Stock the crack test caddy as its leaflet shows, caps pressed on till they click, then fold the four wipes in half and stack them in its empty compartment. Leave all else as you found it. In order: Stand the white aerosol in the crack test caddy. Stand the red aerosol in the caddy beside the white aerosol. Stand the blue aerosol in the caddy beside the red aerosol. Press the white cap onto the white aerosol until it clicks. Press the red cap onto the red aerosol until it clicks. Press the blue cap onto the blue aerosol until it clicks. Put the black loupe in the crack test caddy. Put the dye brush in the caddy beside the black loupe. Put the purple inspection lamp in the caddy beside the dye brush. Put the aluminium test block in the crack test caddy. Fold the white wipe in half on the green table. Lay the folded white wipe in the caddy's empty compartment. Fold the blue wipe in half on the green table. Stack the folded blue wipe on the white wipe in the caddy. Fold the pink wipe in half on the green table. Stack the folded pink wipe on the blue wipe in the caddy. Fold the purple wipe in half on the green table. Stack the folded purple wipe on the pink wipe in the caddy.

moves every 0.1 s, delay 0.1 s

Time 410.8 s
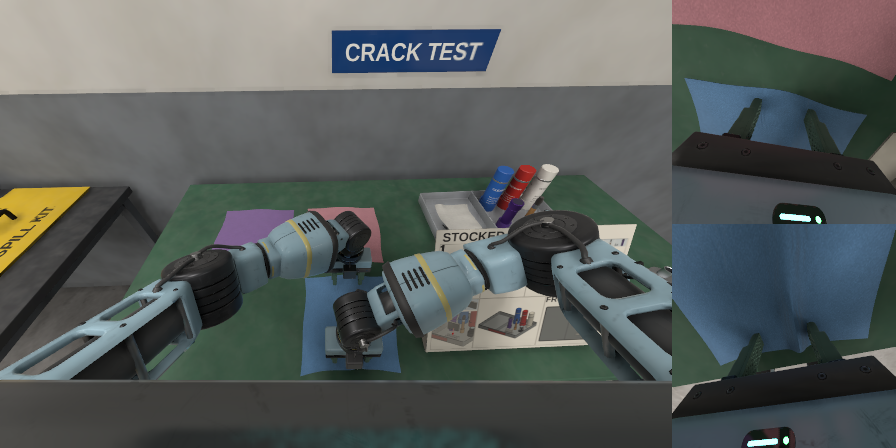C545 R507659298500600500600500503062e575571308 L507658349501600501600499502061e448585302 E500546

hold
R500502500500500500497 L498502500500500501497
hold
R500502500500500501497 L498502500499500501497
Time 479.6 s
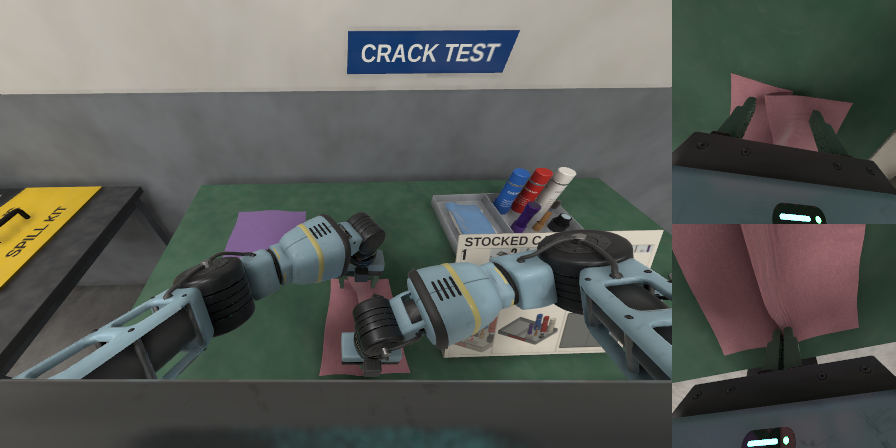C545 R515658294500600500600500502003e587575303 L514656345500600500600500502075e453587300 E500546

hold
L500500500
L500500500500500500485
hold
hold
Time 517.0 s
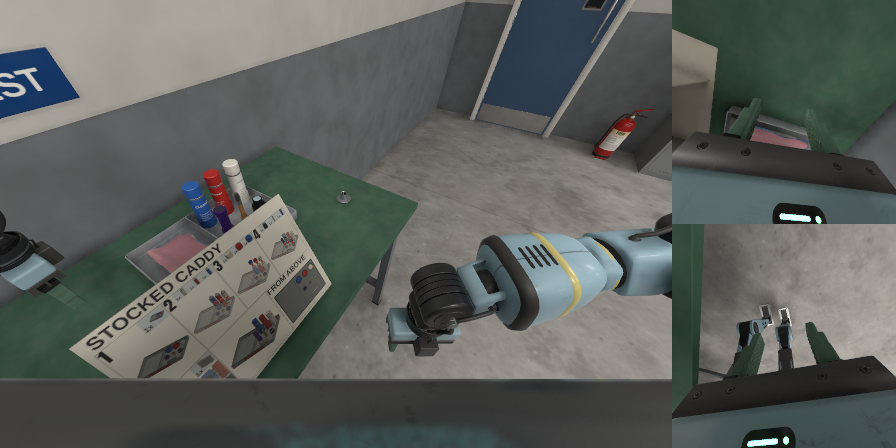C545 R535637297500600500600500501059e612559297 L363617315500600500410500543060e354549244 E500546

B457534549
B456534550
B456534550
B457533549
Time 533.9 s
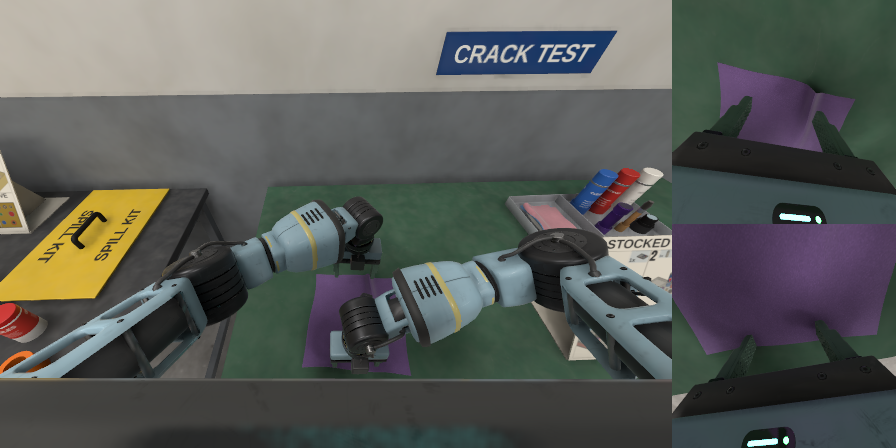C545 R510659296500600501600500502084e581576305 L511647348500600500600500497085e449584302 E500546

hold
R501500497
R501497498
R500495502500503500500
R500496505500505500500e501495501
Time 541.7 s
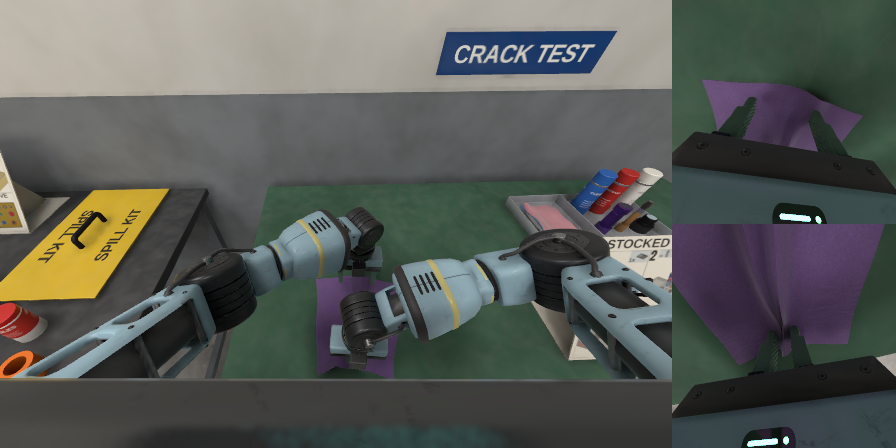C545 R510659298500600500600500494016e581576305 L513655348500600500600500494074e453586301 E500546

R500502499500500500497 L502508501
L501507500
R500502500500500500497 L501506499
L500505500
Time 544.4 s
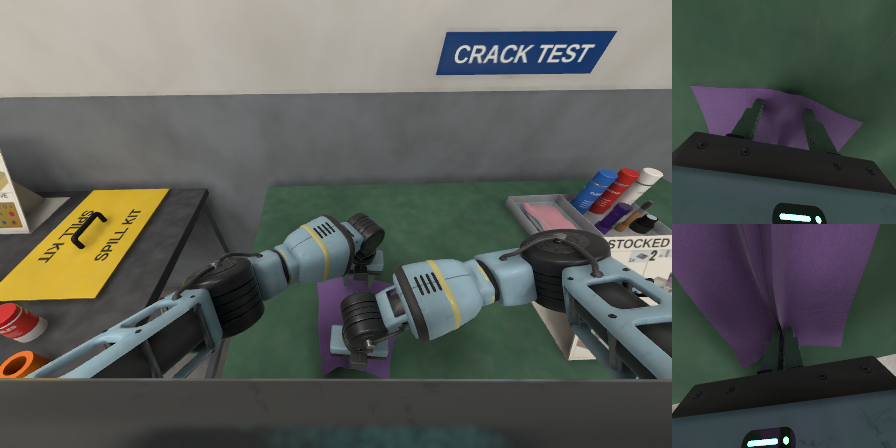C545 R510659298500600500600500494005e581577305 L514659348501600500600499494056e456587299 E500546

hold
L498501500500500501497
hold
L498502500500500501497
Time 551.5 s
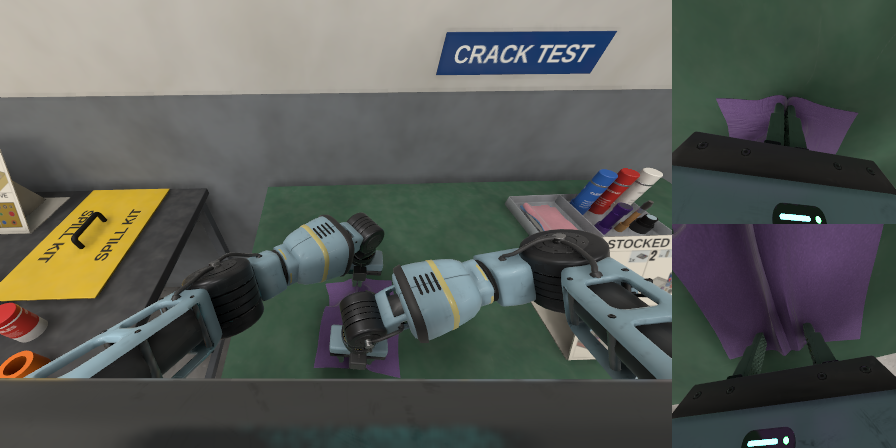C545 R509659298500600500600500494053e581577305 L514659348500600500600500494003e456587299 E500546

R501502500500500500500
hold
R501502500500500500509
hold
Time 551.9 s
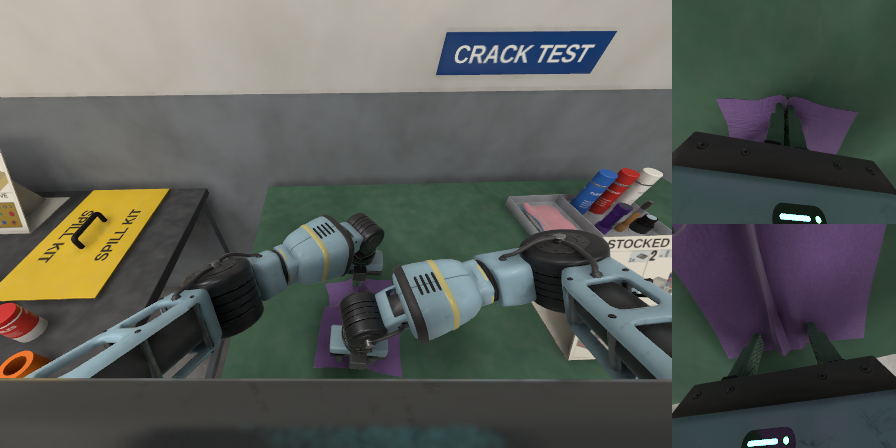C545 R509659298500600500600500494068e581577305 L514659348500600500600500494003e456587299 E500546

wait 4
R502502500500500500494
hold
hold
hold
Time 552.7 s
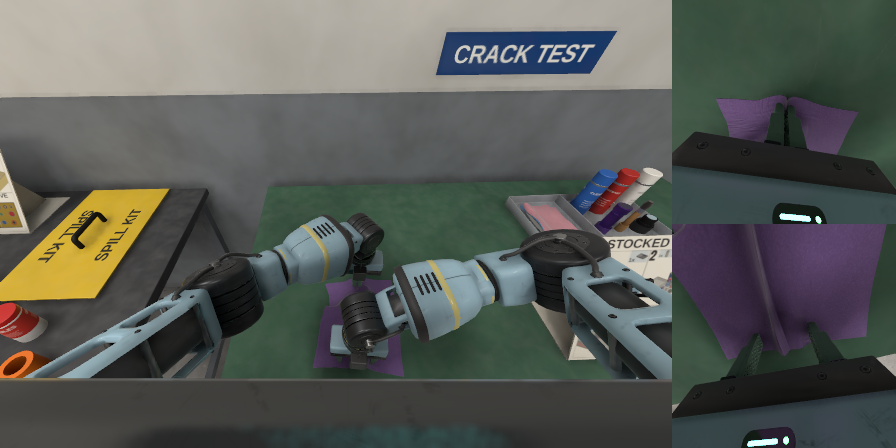C545 R510659298500600500600500494064e581577305 L514659348500600500600500494003e456587299 E500546

R500502500500500500495
hold
hold
hold
R500502499500500500494
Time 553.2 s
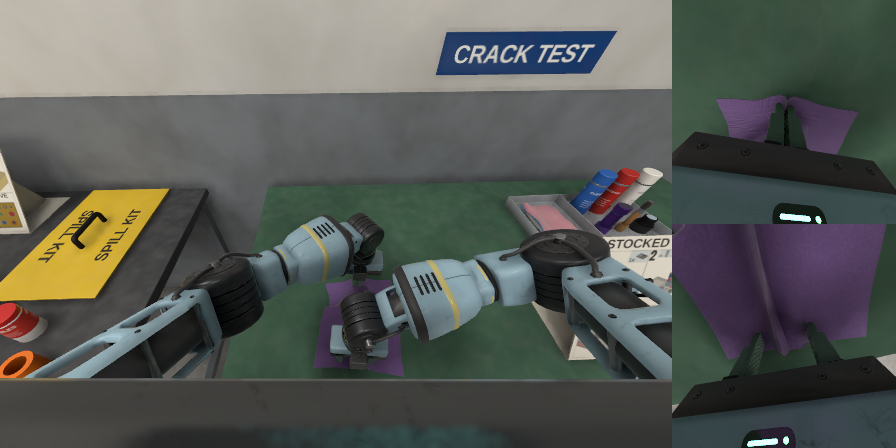C545 R510659298500600500600500494060e581577305 L514659348500600500600500494003e456587299 E500546

hold
hold
hold
R500502500500500500494
hold
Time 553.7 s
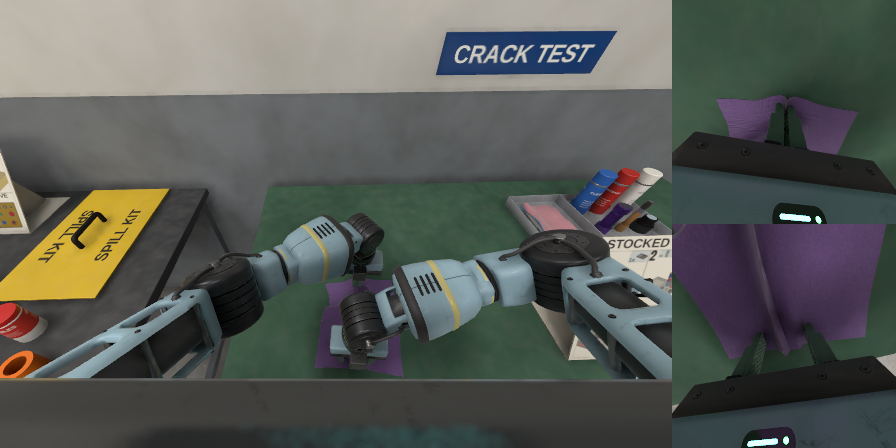C545 R510659298500600500600500494050e581577305 L514659348500600500600500494003e456587299 E500546

hold
hold
R501502500500500500494
hold
hold
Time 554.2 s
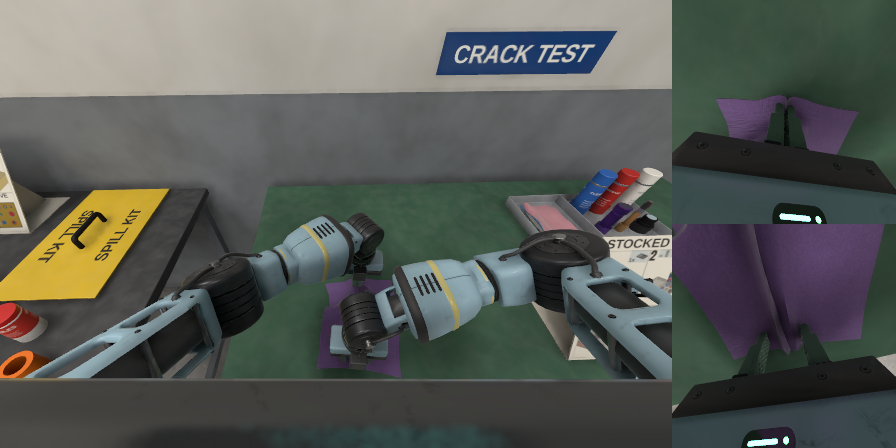C545 R510659298500600500600500494044e581577305 L514659348500600500600500494003e456587299 E500546

hold
R500502499499500500495
hold
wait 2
R501502500500500500493
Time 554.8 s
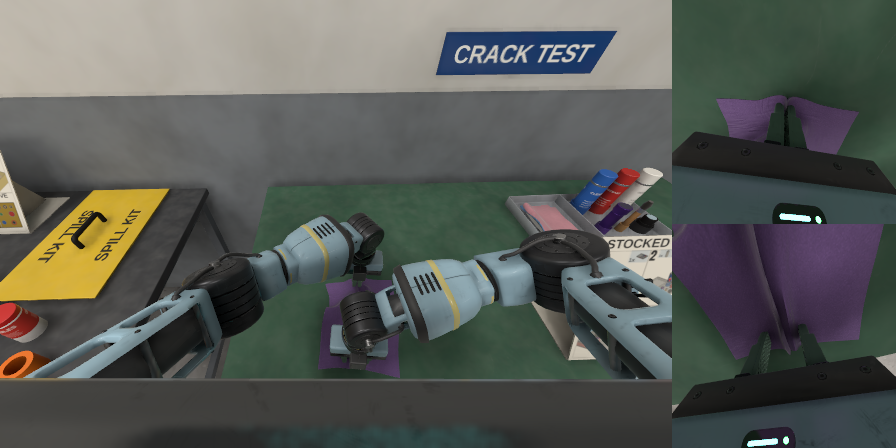C545 R510659298500600500600500494040e581577305 L514659348500600500600500494003e456587299 E500546

hold
hold
hold
R500502500500500500495
hold
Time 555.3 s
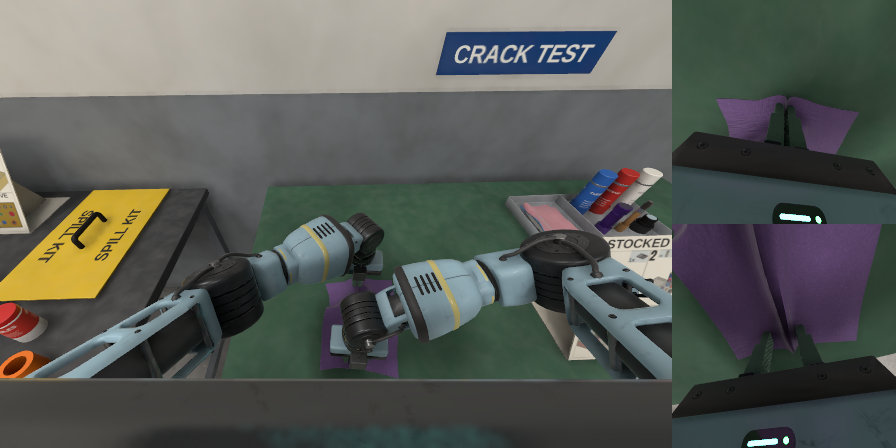C545 R510659298500600500600500494033e581577305 L514659348500600500600500494003e456587299 E500546

hold
hold
R500502499500499500494
hold
hold
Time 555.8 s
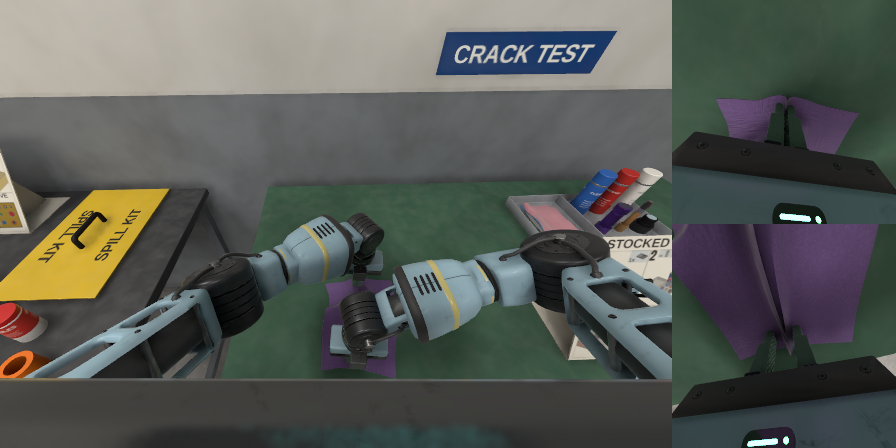C545 R510659298500600500600500494024e581577305 L514659348500600500600500494003e456587299 E500546

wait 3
R501500499 L499501501500500500490
R501498499500500500490
R501498500
R501498501500500500491
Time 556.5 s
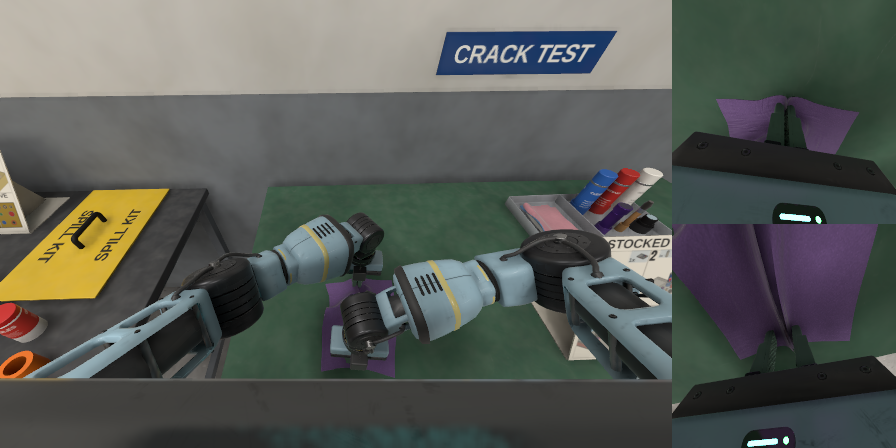C545 R510659297500600500600500494023e581577305 L514659347500600500600500494003e456587299 E500546

hold
hold
R500500500500500500487 L500501500
hold
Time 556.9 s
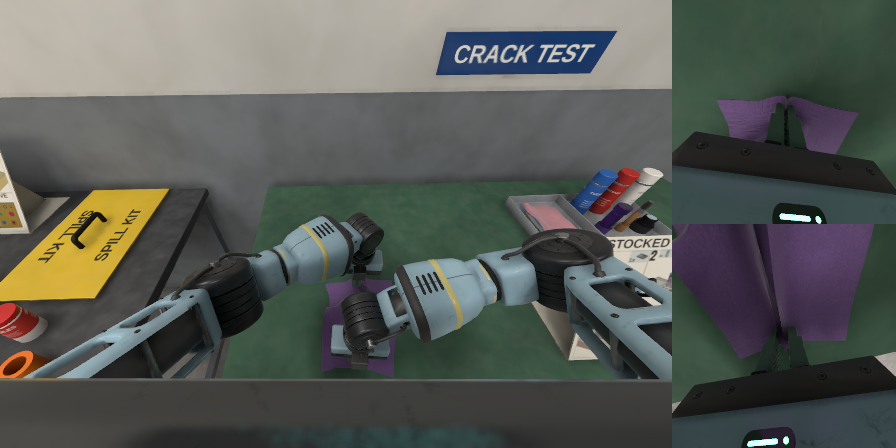C545 R510658297500600500600500494014e582576305 L514659348500600500600500494003e456587299 E500546

hold
hold
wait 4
R500494500e500494503 L500495500
R500486500e501490504 L500487500
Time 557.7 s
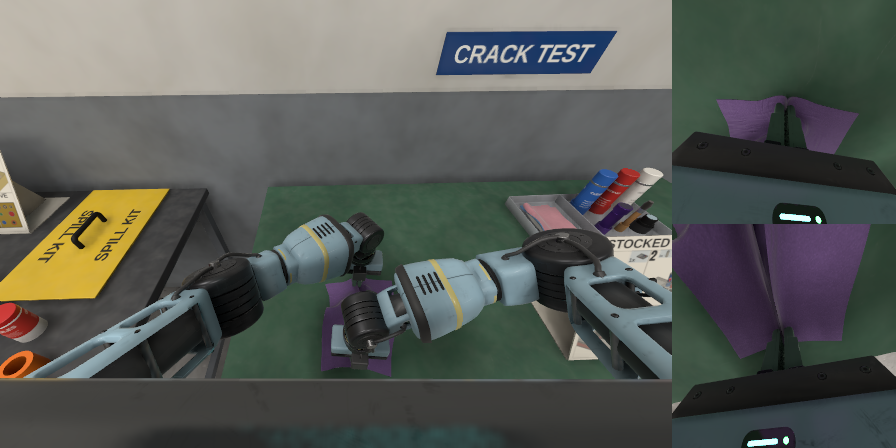C545 R510658297500600500600500494004e582576305 L514659348500600500600500494003e456587299 E500546

R500481499e503488503 L500481499
R501479497e504488503 L501478498
R504478493499500499500 L502478495e489493507
R507477491499499498500 L503478492500499499500e488494506
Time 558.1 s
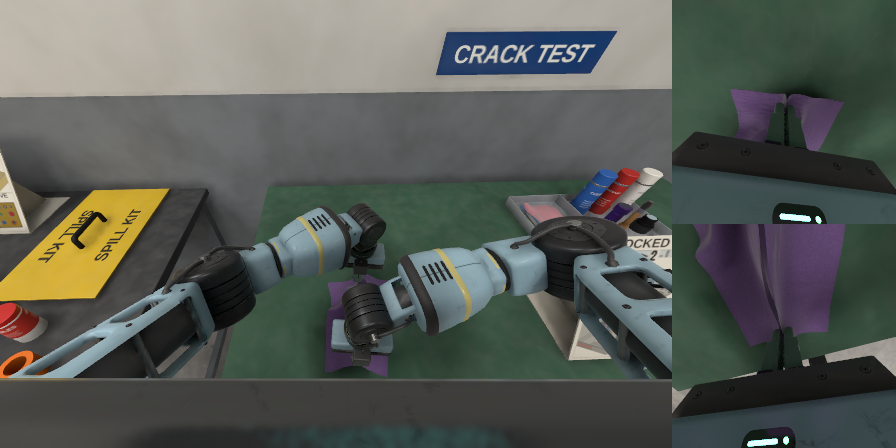C545 R511650297500600500600500494004e583571306 L514650347500600500600500494003e453585301 E500546

R509476487500498497500 L505475488500498497500
R511475484500497497500 L507472484500497496500
R512476482499497497500 L507474481499497497500
R512474483500498496500 L508474481499497497500
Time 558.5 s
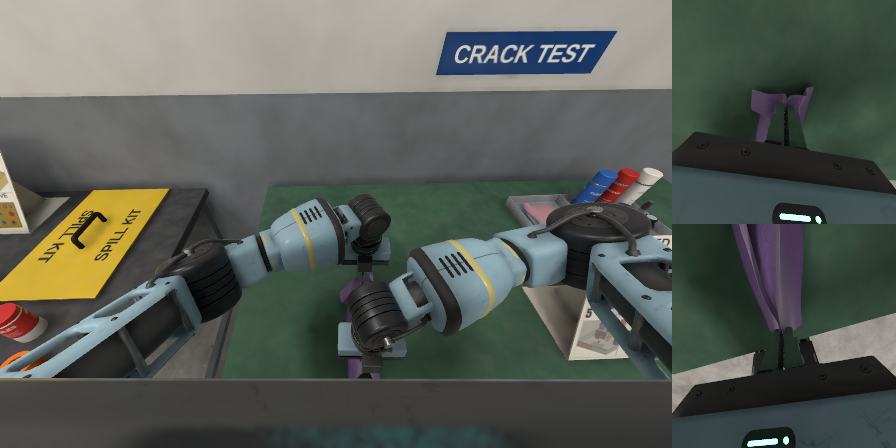C545 R515639291504600500600496497004e585566307 L516639341504600500600496497003e447583303 E500546

R513475482500498496500 L508474482500497497500
R512476483499497497500 L507475482500498497500
R510481486499498497500 L506479486500498497500
R507486491e499489503 L504485490
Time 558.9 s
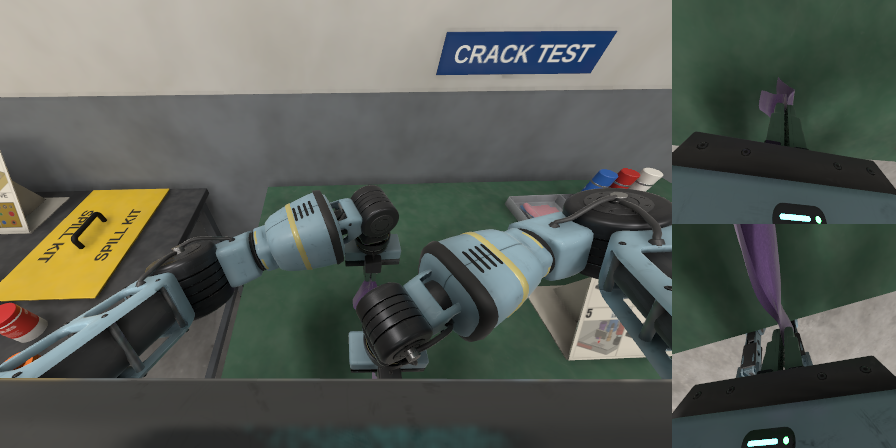C545 R520628283508600500600492501004e587560308 L520628333509600501600491501003e444583304 E500546

R503493495500499499500e498493502 L502493495499499499500
hold
hold
hold
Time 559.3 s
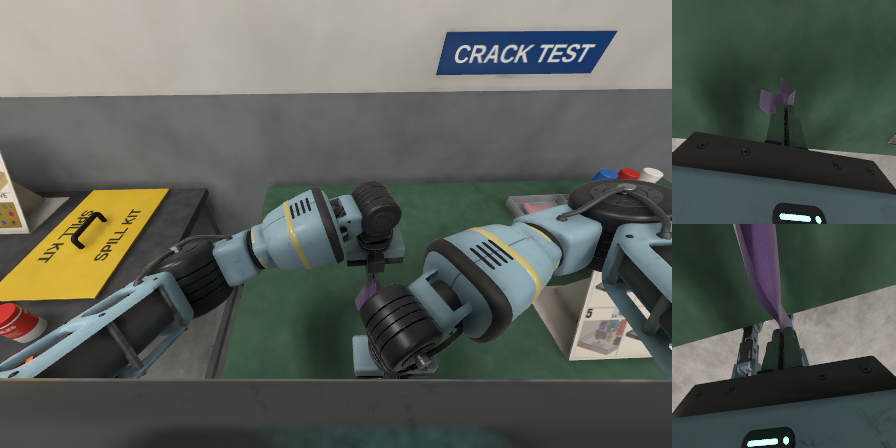C545 R521625282510600500600490502004e587557309 L520625331510599500599490502003e443582304 E500546

hold
hold
hold
hold
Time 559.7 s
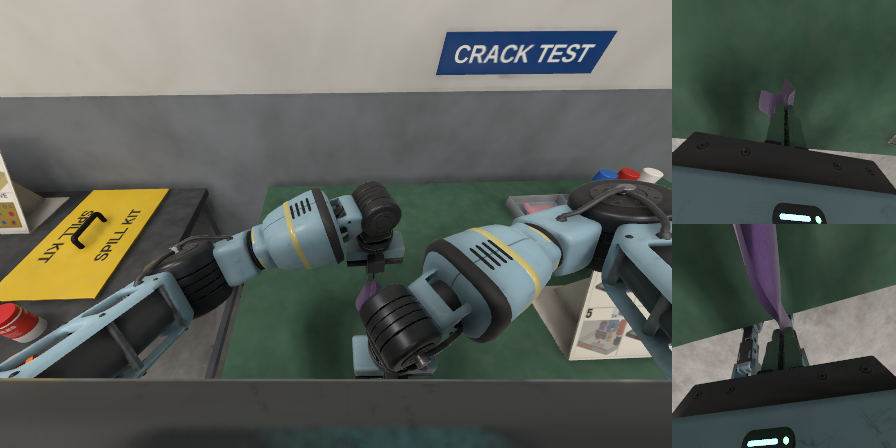C545 R521626281510600500600490502004e587557309 L520625331510599500599490502003e443582304 E500546

hold
hold
hold
hold
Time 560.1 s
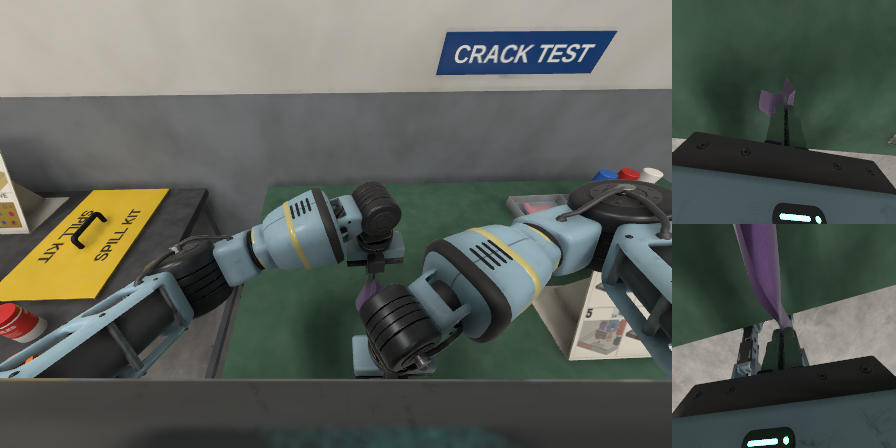C545 R521626281510600500600490502004e587557309 L520625331510599500599490502003e443582304 E500546

hold
hold
hold
hold
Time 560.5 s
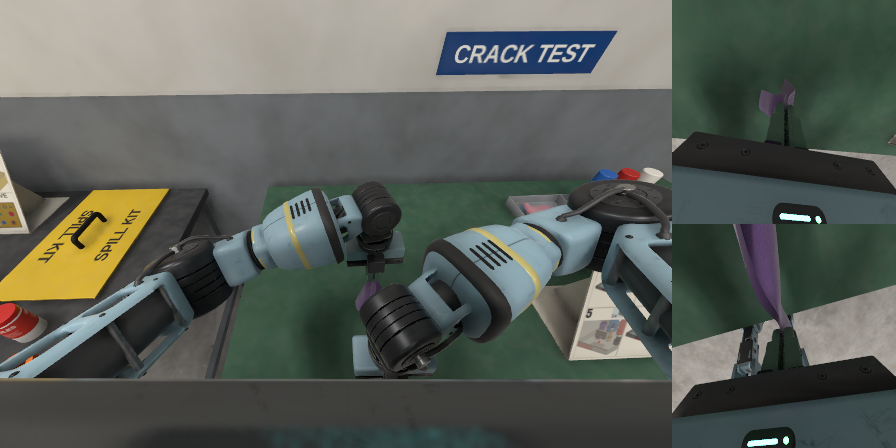C545 R521626281510600500600490502004e587557309 L520625331510599500599490502003e443582304 E500546

hold
hold
hold
hold
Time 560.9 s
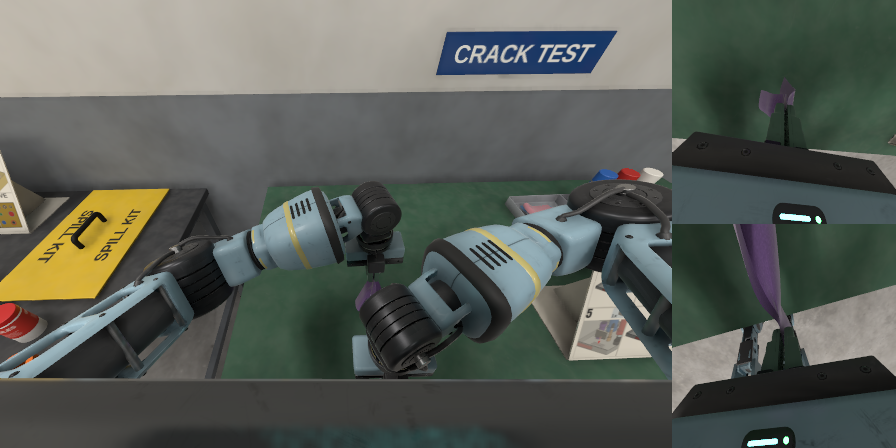C545 R521626281510600500600490502004e587557309 L520625331510599500599490502003e443582304 E500546

hold
hold
hold
R493500499500500501500 L493500498500500502500
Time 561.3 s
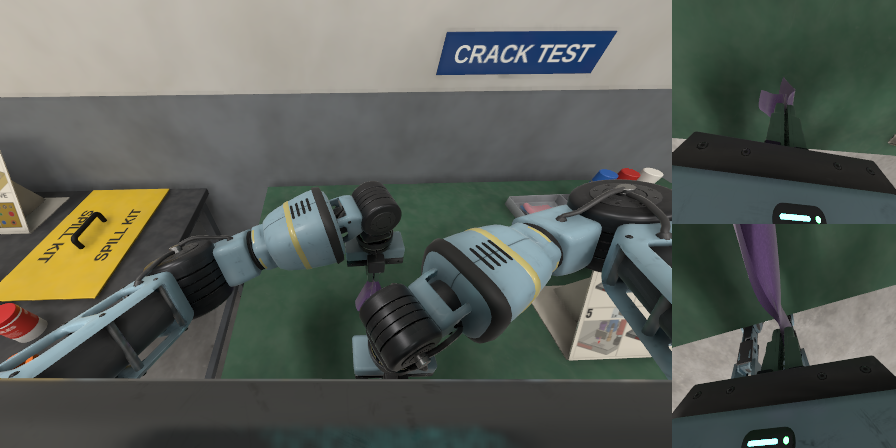C545 R521626281510600500600490502004e587557309 L520625331510599500599490502003e443582304 E500546

R484500497500500503500 L484499496500500503500
R475499495500500504500 L476499495500500504500
R470499494500500506500 L470500494500500506500
R468499493500500506500 L468500494500500507500e478496502
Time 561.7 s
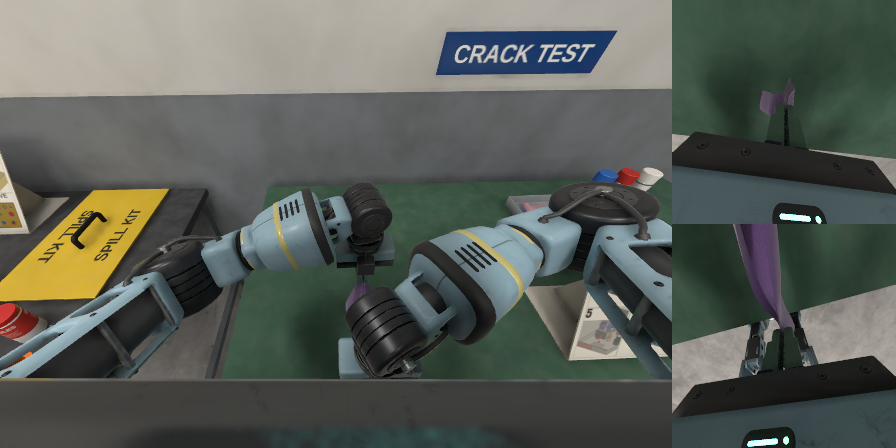C545 R513625280505600500600495502004e582559310 L513625329505600500600495502003e439583304 E500546

R468500493500500506500 L468499494499500507500e475487506
R468499494500500507500 L468498494499500506500e474479508
R468499494499500507500 L468499494500500506500e475481506
R468499494500499507500 L469499494500500506500e477481504
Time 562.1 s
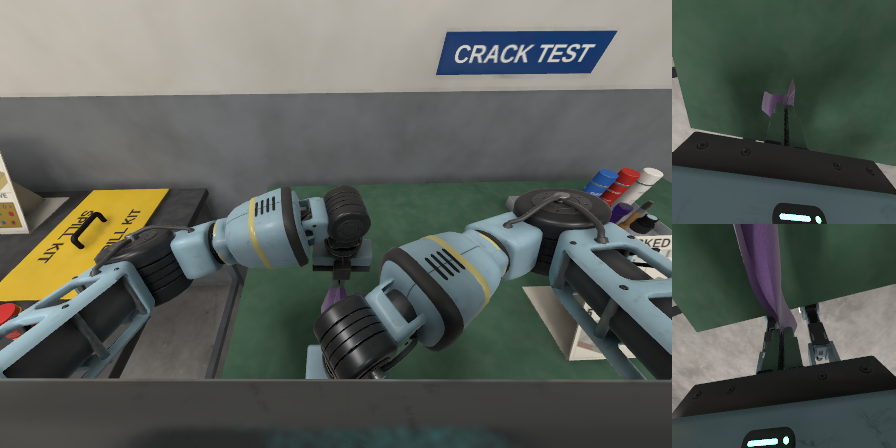C545 R500625277495600500600505501004e572563311 L499624327495600500600505502003e428578306 E500546

R468500494500500507500 L468500493499500507500e478485502
R468499493500500507500 L468498494499500507500e479486501
R469499493500500506500 L469500494499500506500e480484501
R473501495500500506500 L473501494500500506500e482487500
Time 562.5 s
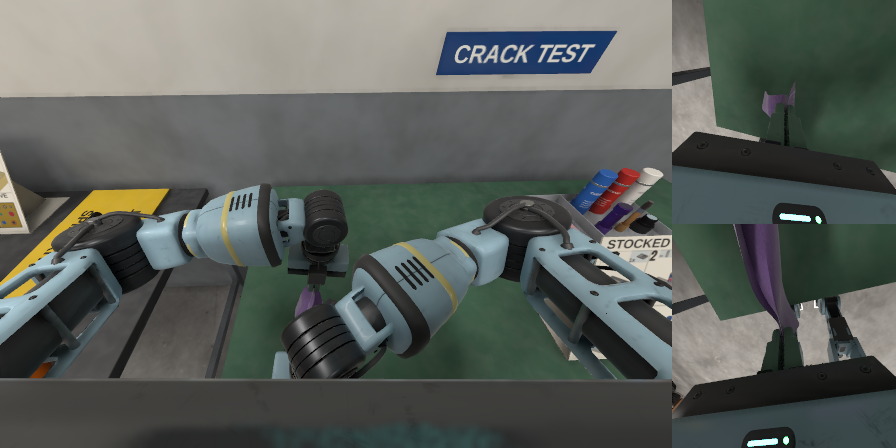C545 R486625274486599500599514502004e563566311 L485624324486599500599514502003e418571307 E500546

R478504496500500505500 L478503495500500505500e487494498
R486508497500500503500 L486507497
R493510499 L493510499
R499513500500500501500 L499514500500500501500
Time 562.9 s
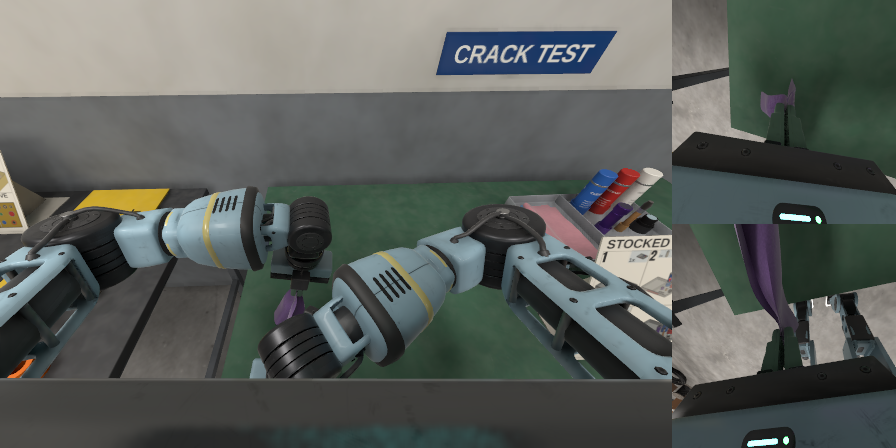C545 R478627273481598500598519502004e556569310 L477626322481598500598519502003e412568307 E500546

R504514500500500502500 L504514501500500502500
R510514500500500504500 L510514500500500504500
R514514500500500505500 L514514500500500505500
R516514501500500505500e525506497 L516514500500500505500
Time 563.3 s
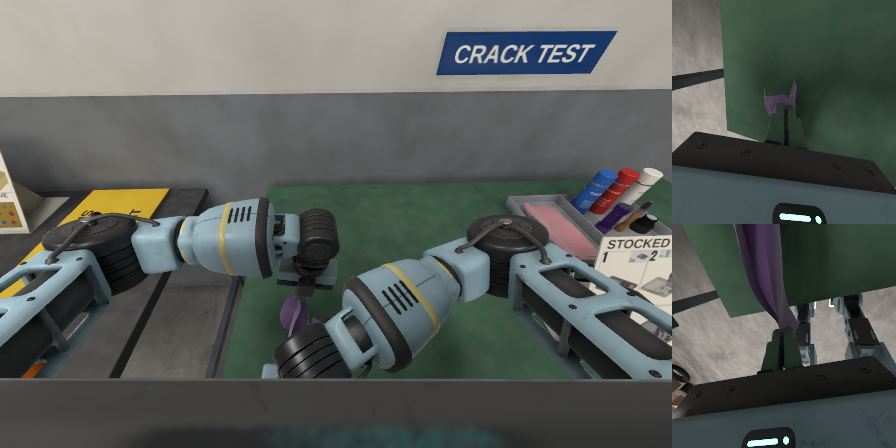C545 R480633273477597500597523502004e560573309 L479633322477597499597523502003e415571307 E500546

R516514500500499505500 L515514501501500505500
R515514500500499505500 L515514501501500505500
R515514500500500505500 L515514500500500505500
R516515501500500505500 L516514500500500504500
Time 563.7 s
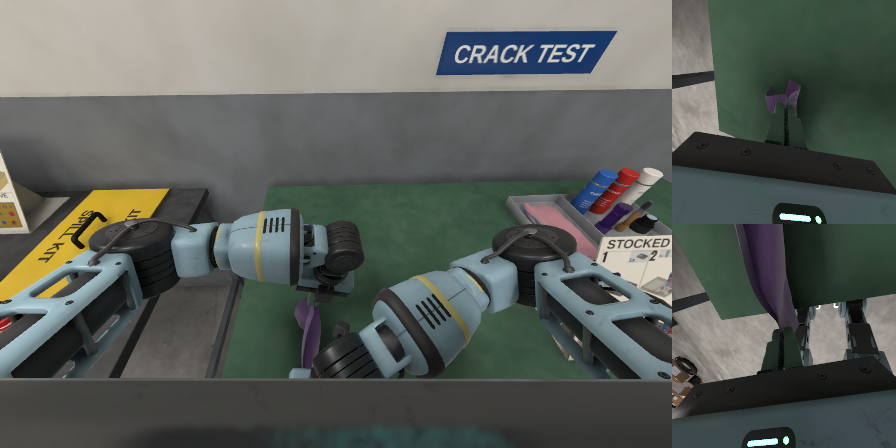C545 R487640273470595499595530502004e571576307 L486639323469595499595531502003e426574308 E500546

R516514501500500505500 L515514500500500504500
R516514500500500505500 L515514500500500505500
R515514500500500505500 L515514500500500505500
R515515500500500505500e525504489 L516514500500500505500
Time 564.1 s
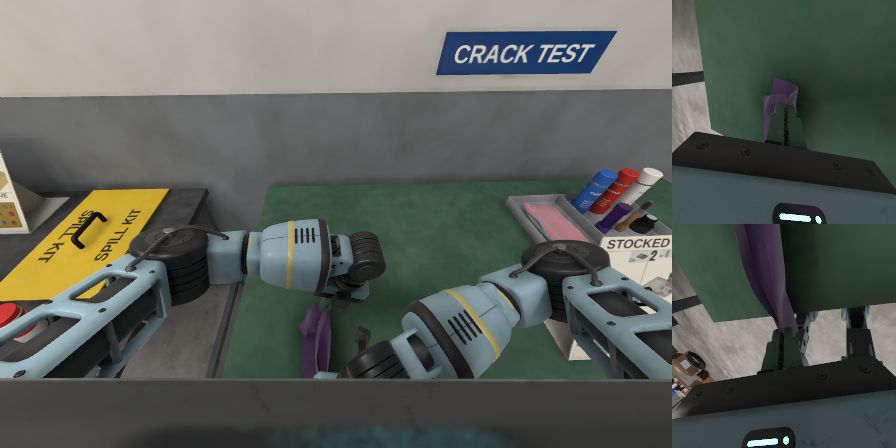C545 R493646273463593499593537502004e583580303 L492645323463593499593537502003e438577307 E500546

R515514501500500505500e524503489 L515514501500500505500
R516514500500500505500e525504487 L515514501500500505500
R516514500500500505500 L515514500500500505500
R513512501500500504500 L514511500501501504500
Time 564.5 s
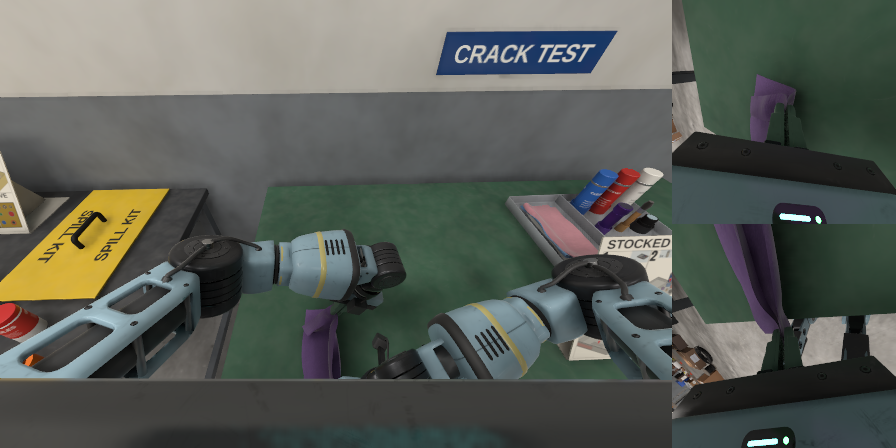C545 R500652273456590499590544502004e594582297 L499651323455590498590545502003e450580304 E500546

R511510500500500503500 L511510500501500503500
R506506500500500502500 L506506500
hold
R500500500
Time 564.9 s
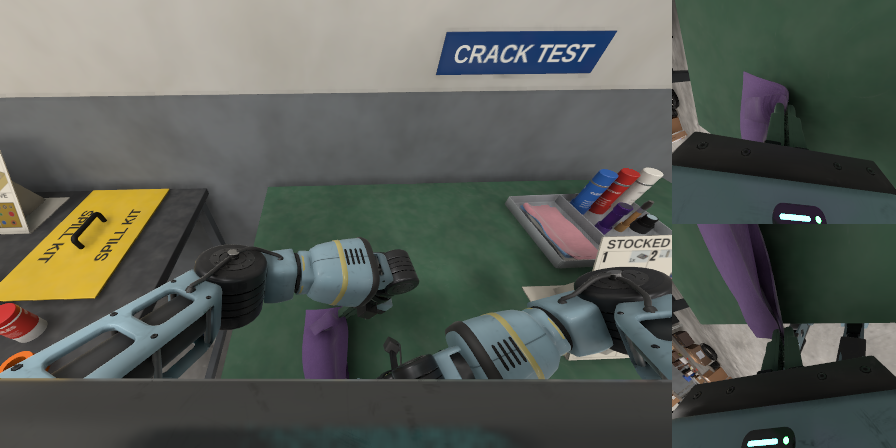C545 R504655273452588499588548502004e601583293 L503655323452588499588548502003e459582301 E500546

hold
hold
R500500500500500500510 L500500500500500500517
R501499500 L501499500
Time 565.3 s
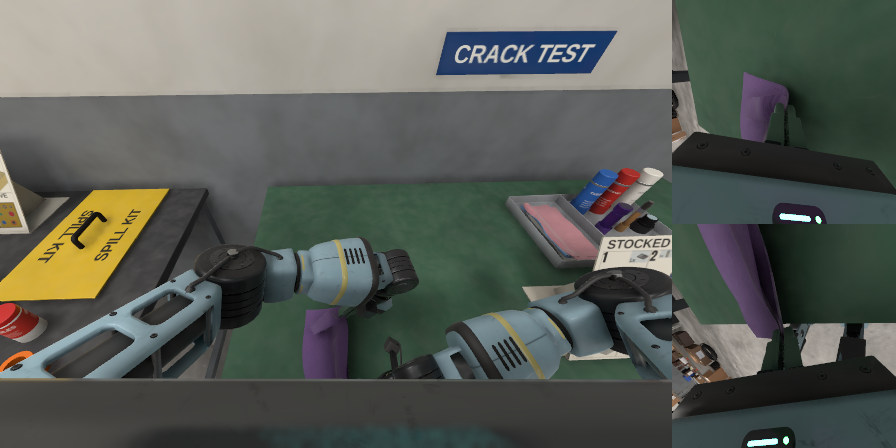C545 R504655273452588499588548502004e601583293 L503655323452588499588548502004e459582301 E500546

R503499500500500500522 L502498500500500500520
R504498500 L504497500
R505497500500500500505 L504495500500500500505
R506494500 L505489500
